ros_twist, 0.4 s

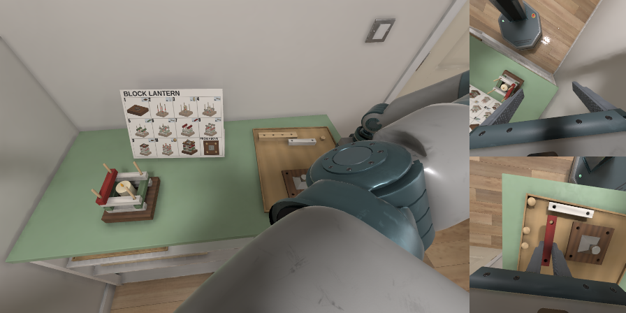R 115 -665 862, 0 0 -100, 65 76 0, 21. L 561 290 1241, 0 0 -100, 0 100 0, 128. Base. Head -46 50. Camera 106 -56 1486, 44 -46 -77, -72 -70 0

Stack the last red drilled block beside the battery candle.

right_twist: {linear: {x: 0.156, y: 0.175, z: 0.045}, angular: {x: -0.01, y: 0.00, z: 0.00}}
right_gripper: {position: 0.000}
left_twist: {linear: {x: 0.001, y: 0.000, z: -0.001}, angular: {x: 0.00, y: 0.00, z: 0.00}}
left_gripper: {position: 0.128}
cmd_vel: {linear: {x: 0.000, y: 0.000}, angular: {z: 0.000}}
head: {pan: 0.00, tilt: 0.00}
